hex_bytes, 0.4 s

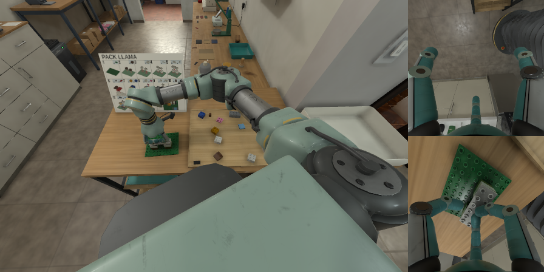R -203 538 335, 0 100 0, 10 0 -100, 18, tips 0 -33 134, 6 3 133, -9 5 133. L -518 272 -35, 0 100 0, 89 0 45, 142, tips 0 82 147, 71 -41 147, -71 -41 147. Base. Head -27 56. Camera 1439, 0 83 56, 100 0 0

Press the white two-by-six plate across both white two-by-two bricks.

7FE80C933800800800E9380080E8007F67FD7EE80C7FC7EE7F37FF7FD800800800000800800800800800800800800800800800800800800
